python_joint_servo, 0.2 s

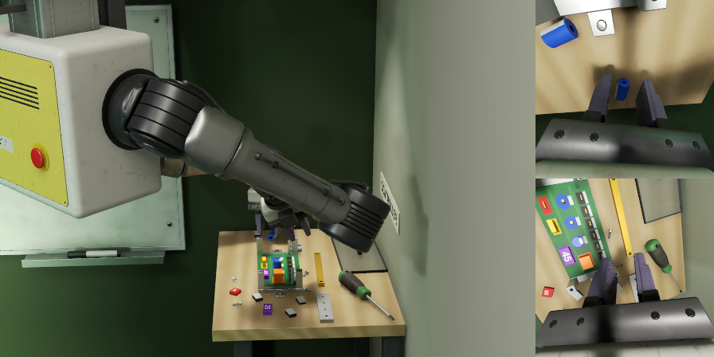R joints 52 27 -82 105 25 -81 -147, 510 -71 135, 51 0 -86, 61 -70 36, 25. L joints 48 6 -44 44 35 -82 52, 631 138 42, 0 -1 -100, -48 88 -1, 34. Torso joints 512. Base. Camera -758 -1237 884, 67 66 -34, 70 -72 -2
right.servo_j([0.908, 0.478, -1.432, 1.833, 0.438, -1.421, -2.566])
right.gripper.move(0.025)
left.servo_j([0.838, 0.108, -0.769, 0.771, 0.619, -1.428, 0.916])
left.gripper.move(0.034)
torso.move(0.512)
base.move(0.000, 0.000, 0.000)

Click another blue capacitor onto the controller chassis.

left.servo_j([0.848, 0.077, -0.770, 0.676, 0.611, -1.374, 0.894])
